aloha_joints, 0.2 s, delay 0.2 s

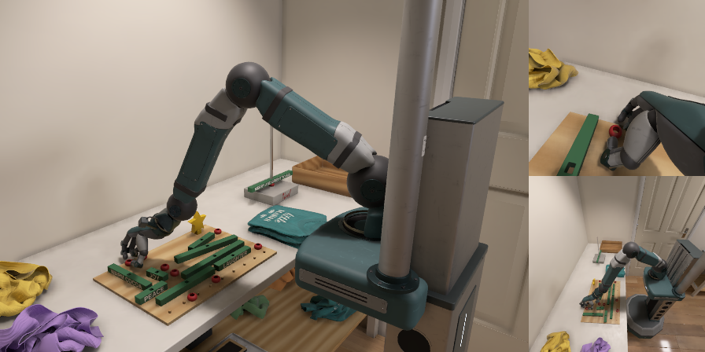R joints -20 49 106 -21 41, 629 243 762, 10 46 -88, 98 -20 0, 19, tips 16 23 106, 17 71 107, 6 44 74. Torso joints 569. Base. Camera -283 837 1371, 57 -75 -33, -80 -61 0
[-0.350, 0.859, 1.854, -0.361, 0.720, 0.20, 0.016, 0.023, 0.106, 0.017, 0.071, 0.107, 0.006, 0.044, 0.074, 0.569, 0.000, 0.000, 0.000]

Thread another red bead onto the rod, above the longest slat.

[-0.350, 0.875, 1.849, -0.374, 0.721, 0.20, 0.016, 0.022, 0.106, 0.017, 0.071, 0.107, 0.006, 0.044, 0.075, 0.569, 0.000, 0.000, 0.000]
